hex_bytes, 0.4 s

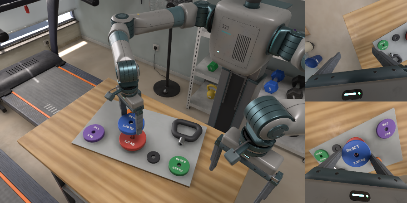R -83 697 634, 0 100 0, -58 0 82, 110. L 232 581 309, 0 100 0, -70 0 71, 128. Base. Camera 1698, 1 67 74, 100 -1 0

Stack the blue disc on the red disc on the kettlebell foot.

7F7803A0980080080038C800800800800800800000800800800
